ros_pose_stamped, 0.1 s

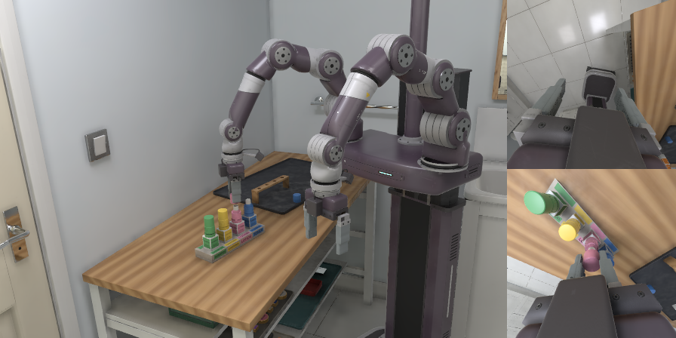R 430 -312 161, 1 -1 -100, -32 -95 0, 30. L 483 172 212, 0 0 -100, 0 -100 0, 94. Base. Camera 1182 909 742, -53 -78 -32, -82 58 -5
right_pose: {position: {x: 0.4296, y: -0.3120, z: 0.1610}, orientation: {x: 0.987, y: -0.160, z: 0.004, w: 0.003}}
right_gripper: {position: 0.0302}
left_pose: {position: {x: 0.4825, y: 0.1723, z: 0.2117}, orientation: {x: -1.000, y: 0.000, z: 0.001, w: 0.001}}
left_gripper: {position: 0.0940}
base: {forward: 0.0000, left: 0.0000, turn_left: 0.000}

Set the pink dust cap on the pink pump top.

right_pose: {position: {x: 0.4285, y: -0.3114, z: 0.1541}, orientation: {x: 0.987, y: -0.160, z: 0.004, w: 0.003}}
right_gripper: {position: 0.0242}
left_pose: {position: {x: 0.4824, y: 0.1723, z: 0.2117}, orientation: {x: -1.000, y: 0.000, z: 0.001, w: 0.001}}
base: {forward: 0.0000, left: 0.0001, turn_left: 0.000}
